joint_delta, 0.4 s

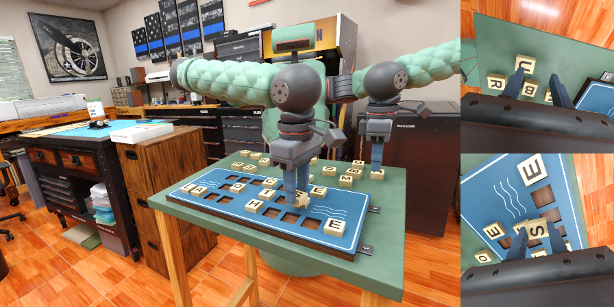R joints 106 19 -109 71 -71 83 -7, 939 -28 61, -1 0 -100, 83 -55 -1, 35. L joints 111 44 -110 109 102 -81 129, 745 182 51, 1 0 -100, 93 -38 1, 46. Torso joints 507. Base. Camera 1390 -45 297, -92 -24 -30, -22 97 -10

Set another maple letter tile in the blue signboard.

R474448514403489512359489 L501524498532493498509500 B500500500
